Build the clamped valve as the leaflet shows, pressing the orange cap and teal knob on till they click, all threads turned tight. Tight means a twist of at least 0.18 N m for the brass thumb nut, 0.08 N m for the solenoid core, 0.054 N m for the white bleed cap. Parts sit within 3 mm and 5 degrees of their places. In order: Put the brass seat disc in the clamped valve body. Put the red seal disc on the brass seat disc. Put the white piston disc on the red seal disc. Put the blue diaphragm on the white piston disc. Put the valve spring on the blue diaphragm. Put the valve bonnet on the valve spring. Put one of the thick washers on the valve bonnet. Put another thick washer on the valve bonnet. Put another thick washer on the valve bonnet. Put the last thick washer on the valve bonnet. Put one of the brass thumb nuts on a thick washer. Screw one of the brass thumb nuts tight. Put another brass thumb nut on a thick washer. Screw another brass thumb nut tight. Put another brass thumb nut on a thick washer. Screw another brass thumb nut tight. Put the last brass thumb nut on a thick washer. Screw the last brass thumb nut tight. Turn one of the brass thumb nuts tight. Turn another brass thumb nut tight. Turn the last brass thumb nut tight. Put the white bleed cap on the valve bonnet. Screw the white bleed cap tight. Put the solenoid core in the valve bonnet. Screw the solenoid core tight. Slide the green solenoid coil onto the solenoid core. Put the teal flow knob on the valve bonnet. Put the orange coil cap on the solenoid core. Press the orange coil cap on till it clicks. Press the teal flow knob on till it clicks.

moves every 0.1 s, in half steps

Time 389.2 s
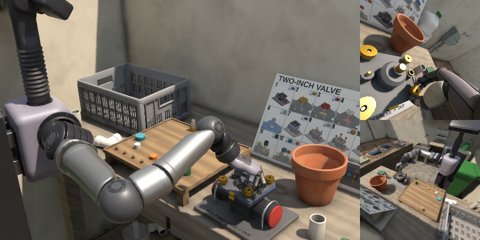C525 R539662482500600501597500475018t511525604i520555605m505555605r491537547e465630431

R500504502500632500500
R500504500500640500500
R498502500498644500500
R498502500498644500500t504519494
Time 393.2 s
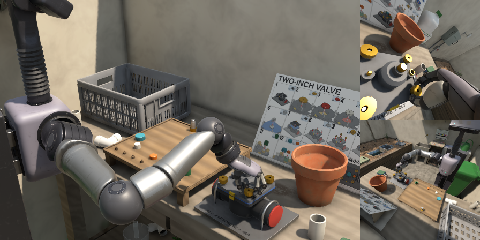C525 R539662483500600501597501474020t512524604i520556605m505557605r492534554e465631432

R500498500500632500500t500508498i499497499m500496499r500500497
R500498500498638500500t501509497i499495498m500495498
R500498500498642500500t501511497m500494498r500500498e572392601
R500498500498642500500t501513496i499494499r500500498
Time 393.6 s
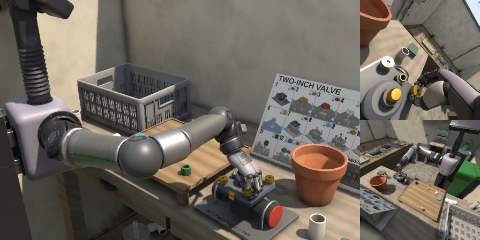C525 R539663482499600501555501416019t513524604i520555604m505556605r492534552e475611443

R498498502498636498500t500511497i499496499m500496499
R498496502498604498500t500504499i500499500m500499500r500500501e541464581
R496496502498556498500t500499500i500501500m500501500e519472547
R496496500500486500500t500498500i500503500m500502500
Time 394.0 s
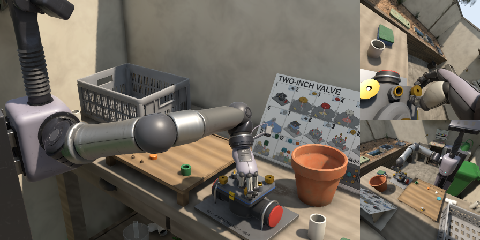C525 R540662482500600500506500400021t512523604i520556605m505557605r492534552e483604456

R496498500500424500500t501498500m500502500
R496498500500382500500
R496498500500364498500i500499500
R496498504500358498500i500499500e431612390
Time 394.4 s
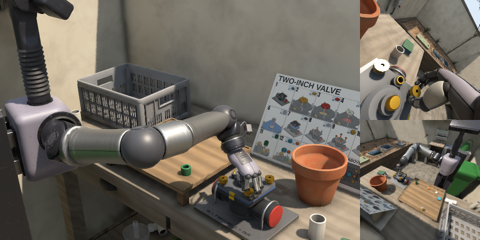C525 R539662482500600501560501420025t513520604i520558605m505559605r492534552e477607446

R498498506500358498500
R498498504498358498500e428662424
R500498502498364496500t499500500r500500501e431638446
R498498500498400496500
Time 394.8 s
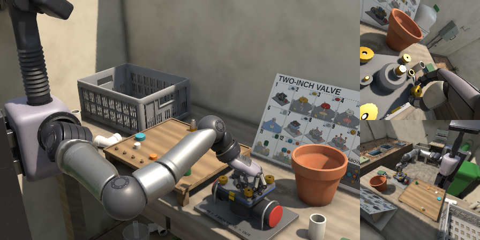C525 R539662483499600501598501482025t513521604i520557605m505559605r492534553e466629432

R498498496498442496500t500499500
R498496498t500499500i500501500r500500501
Ri500502500r500500502
Rt500499500
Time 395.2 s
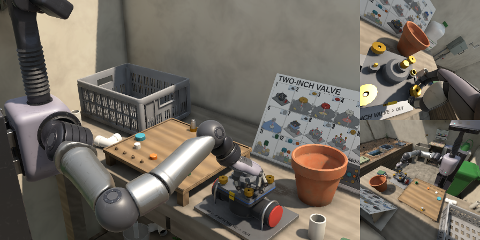C525 R539662482501600501600499499026t512520604i520558605m505559605r492534554e462635430

hold
Rt500504500i500497500m500496500
R500500502500502500500m500495500
R500500502500510500500
R498500502500544502500t500501500i500497500m499500500
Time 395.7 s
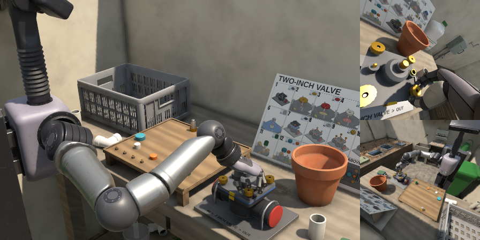C525 R539662482500600501600500496021t512522604i520557605m505556605r492534555e462635430

R498500504500582502500i500501501m500499500
R498500504500614502500t501507498i499498499m500496498
R500498504498632500500t501513496i499494498m500492497r500500497
R500498502498640498500t502515496i499492498m500491497
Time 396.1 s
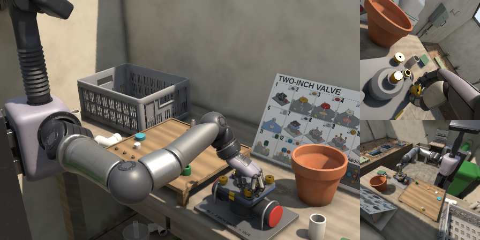C525 R539663482499600501582502443019t512524604i520556605m505556605r492534554e470622435

R500496502498642498500m500491497
R500496502498642498500t502516495i499492498m500490496r500500498e568428602
R500496504498636498500t501513496i499494498m499493497e558442604
R498498504498602498500t500505499i500499500m500498500r500500499e541458583
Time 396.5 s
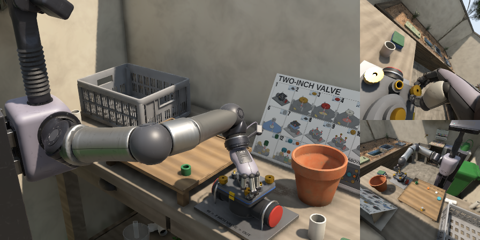C525 R539663482500600500521501402019t512524604i520555605m505555605r492534551e480608450

R498496504500556498500t500499500i500502500m500501500r500500501e519464551
R498496502500486498500t501498500i500503500m500502500
R498496500500424500500t501498500m500502500
R496498500500382500500
